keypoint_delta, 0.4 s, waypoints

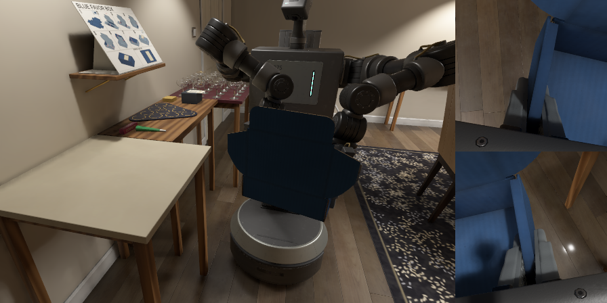R 77 410 692, -27 83 -49, -87 0 49, 9. L 272 424 580, -24 88 -41, -87 0 49, 9. Base. Camera 1242, 0 43 90, 100 -1 0

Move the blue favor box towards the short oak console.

R499499501494501505509501496 L498500502507498492491498501 B501500433
